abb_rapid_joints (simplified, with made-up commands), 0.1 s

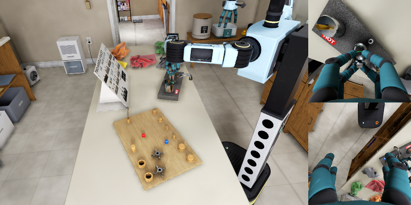R joints -21 133 52 115 -45 91 143, 363 -195 368, 0 0 -100, 0 100 0, 112, tips 19 -66 131, 19 66 131, -19 66 131, -19 -66 131. L joints 92 40 -101 92 91 -80 -142, 508 168 114, 0 0 -100, 97 -25 0, 11, tips 19 12 131, 19 -15 132, -19 -9 130, -19 8 131. Torso joints 733. Base. Camera -259 1073 767, 58 -55 -61, -71 -70 -4
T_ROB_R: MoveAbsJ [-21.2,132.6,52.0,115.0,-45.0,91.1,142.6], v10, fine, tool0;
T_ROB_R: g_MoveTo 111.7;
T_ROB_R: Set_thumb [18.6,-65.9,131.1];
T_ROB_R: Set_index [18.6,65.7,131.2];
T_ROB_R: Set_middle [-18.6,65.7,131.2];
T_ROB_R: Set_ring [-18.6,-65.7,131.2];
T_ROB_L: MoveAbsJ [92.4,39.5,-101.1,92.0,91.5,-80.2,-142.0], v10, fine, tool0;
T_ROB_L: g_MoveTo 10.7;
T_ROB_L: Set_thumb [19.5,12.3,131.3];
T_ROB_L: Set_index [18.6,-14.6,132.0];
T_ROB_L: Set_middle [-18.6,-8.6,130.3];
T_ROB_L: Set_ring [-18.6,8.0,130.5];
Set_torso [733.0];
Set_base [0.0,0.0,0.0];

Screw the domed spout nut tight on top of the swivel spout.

T_ROB_R: MoveAbsJ [-21.2,133.0,52.2,114.5,-44.7,91.4,142.5], v20, fine, tool0;
T_ROB_L: MoveAbsJ [93.4,39.7,-102.1,91.9,92.3,-80.0,-163.5], v40, fine, tool0;
T_ROB_L: g_MoveTo 16.5;
T_ROB_L: Set_thumb [19.5,16.3,131.3];
T_ROB_L: Set_index [18.6,-18.6,132.0];
T_ROB_L: Set_middle [-18.6,-13.6,130.3];
T_ROB_L: Set_ring [-18.6,12.0,130.5];
Set_torso [730.2];
Set_base [0.1,0.0,0.0];
